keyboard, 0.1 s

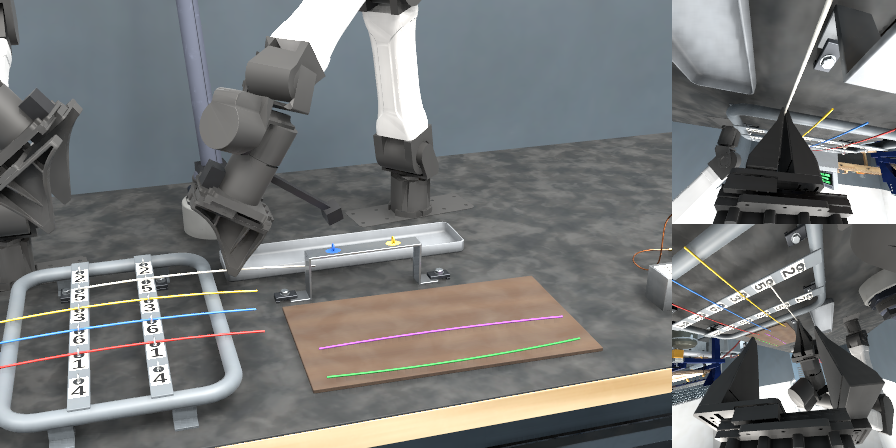R -341 383 958, 63 78 8, -4 -7 100, 75. L -136 484 1001, -50 86 -11, 24 1 -97, 1. Camera 1377, -1 39 92, 100 2 0

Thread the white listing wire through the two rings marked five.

L> a4 x1
